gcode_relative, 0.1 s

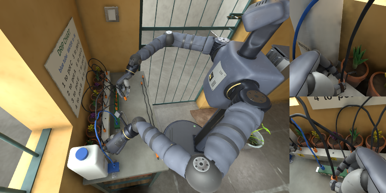R 602 91 165, -32 63 -70, 95 25 -20, 1, tips 15 35 124, 16 59 125, 7 45 63, -10 43 55, -22 42 51. L 644 360 83, 62 -15 -77, -28 -96 -4, 0, tips 17 -37 124, 16 -58 125, 6 -45 63, -10 -43 56, -22 -42 51. Base. Camera 445 585 751, 5 -66 -75, -99 -14 6

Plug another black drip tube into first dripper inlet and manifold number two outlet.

T1 G91 G1 X0.0 Y0.0 Z0.0 A0.0 B0.0 C0.0 S0.0
T2 G91 G1 X0.6 Y0.3 Z-0.6 A0.0 B0.0 C0.0 S0.0
